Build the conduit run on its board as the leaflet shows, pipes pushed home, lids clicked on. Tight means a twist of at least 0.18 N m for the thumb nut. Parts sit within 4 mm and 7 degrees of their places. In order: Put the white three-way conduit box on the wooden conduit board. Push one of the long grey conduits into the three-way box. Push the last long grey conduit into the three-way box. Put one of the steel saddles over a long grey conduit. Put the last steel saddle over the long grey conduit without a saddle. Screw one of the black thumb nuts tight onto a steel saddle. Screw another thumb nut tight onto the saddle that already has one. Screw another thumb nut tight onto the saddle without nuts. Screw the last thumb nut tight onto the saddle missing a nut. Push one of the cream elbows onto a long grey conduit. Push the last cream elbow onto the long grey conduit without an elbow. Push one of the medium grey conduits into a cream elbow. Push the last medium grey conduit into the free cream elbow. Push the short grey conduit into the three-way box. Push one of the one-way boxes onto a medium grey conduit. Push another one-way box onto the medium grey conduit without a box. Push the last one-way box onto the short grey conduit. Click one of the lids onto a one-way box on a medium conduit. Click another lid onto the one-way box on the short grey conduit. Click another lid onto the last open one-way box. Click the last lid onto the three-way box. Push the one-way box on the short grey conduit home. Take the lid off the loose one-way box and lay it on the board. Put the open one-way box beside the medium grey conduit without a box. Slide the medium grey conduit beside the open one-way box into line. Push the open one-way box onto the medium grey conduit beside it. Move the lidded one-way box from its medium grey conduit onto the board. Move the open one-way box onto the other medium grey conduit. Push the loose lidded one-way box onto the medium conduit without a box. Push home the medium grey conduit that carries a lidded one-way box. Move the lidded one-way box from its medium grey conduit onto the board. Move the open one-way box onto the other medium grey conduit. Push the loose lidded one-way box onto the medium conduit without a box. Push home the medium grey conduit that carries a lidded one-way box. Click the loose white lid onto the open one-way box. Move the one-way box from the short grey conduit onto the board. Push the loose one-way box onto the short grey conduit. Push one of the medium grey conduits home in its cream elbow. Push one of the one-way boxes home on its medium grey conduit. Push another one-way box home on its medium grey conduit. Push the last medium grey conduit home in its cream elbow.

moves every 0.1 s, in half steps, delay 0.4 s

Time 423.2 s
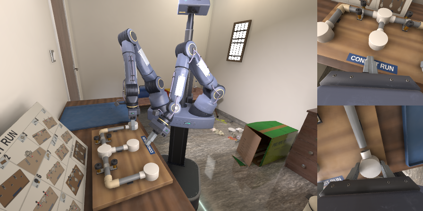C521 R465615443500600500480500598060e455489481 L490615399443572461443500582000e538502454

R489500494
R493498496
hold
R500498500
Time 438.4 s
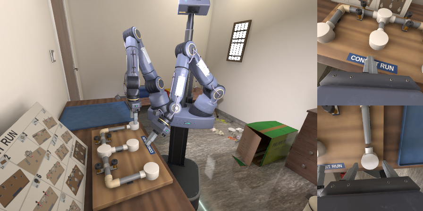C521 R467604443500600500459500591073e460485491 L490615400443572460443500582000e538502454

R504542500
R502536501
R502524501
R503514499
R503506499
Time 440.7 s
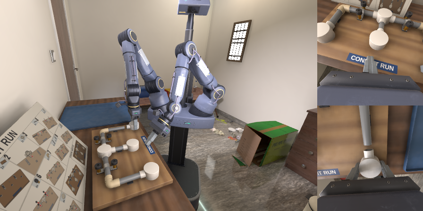C521 R467615443500600500460500591059e455489481 L490615400443572460443500582000e538502454

R490498493
R486498492
R488500493
R489500494
R489498494
R489498494
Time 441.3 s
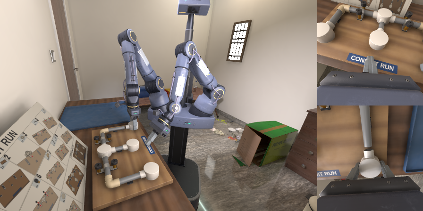C521 R465615442500600500460500591059e455489481 L490615400443572460443500582000e538502454

R491498495
R495500497
hold
hold
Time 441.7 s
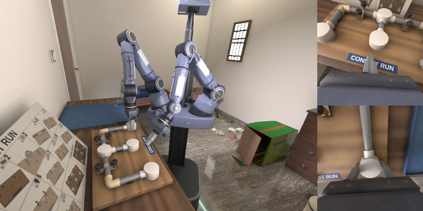C521 R463615441500600500460500591059e454490481 L490615400443572460443500582000e538502454

R503498499
hold
hold
R496498498
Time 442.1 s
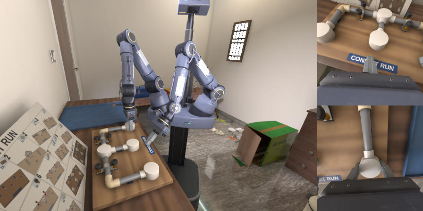C521 R461615441500600501460500592059e453490481 L490615400443572460443500582000e538502454

R491498495
R488498493
R488498493
R489498492
R488498489
R486498488
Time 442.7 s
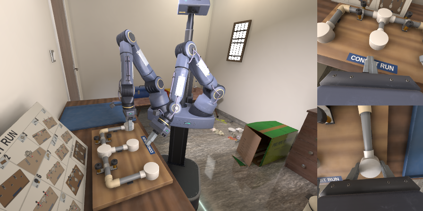C521 R459615440501600501460499592059e453490481 L490615400443572460443500582000e538502454

R484498487
hold
hold
R491500491
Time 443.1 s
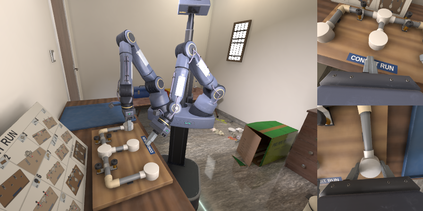C521 R459615440501600502460499592059e452491481 L490615400442571460443500582000e538503454

R498500495
R505500498
R511500501
R512500502
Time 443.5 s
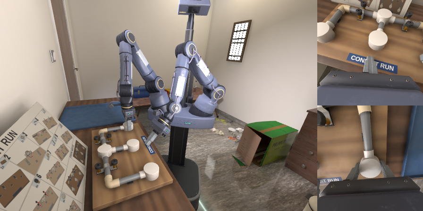C521 R459615440501600502460499592059e452491481 L490615400442571460443500582000e538503454

R512498504
hold
hold
hold
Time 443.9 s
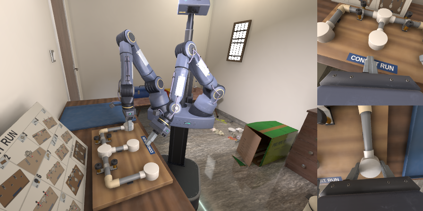C521 R460615440500600500460500592059e453490481 L490615400443572460443500582000e538502454

R519500508
R533500515
R537498516
R534500516
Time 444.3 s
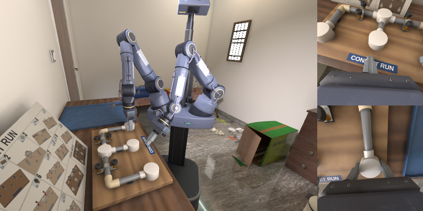C521 R461615440500600500460500591059e453490481 L490615400443572460443500582000e538502454

R526500512
R515500506
R510500503
hold
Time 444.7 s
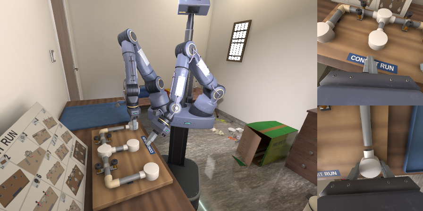C521 R468615444500600500460500591059e456489481 L490615400443572460443500582000e538502454

hold
R502498501
hold
hold
